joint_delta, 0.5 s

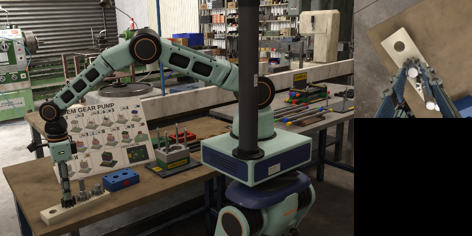R joints -64 59 -10 68 11 54 152, 361 530 78, 0 0 -100, 98 -18 0, 33. Torso joints 425. Base. Camera -723 800 608, 80 -54 -27, -57 -82 -5

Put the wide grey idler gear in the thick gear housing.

R501500501500499500496476 B500500500
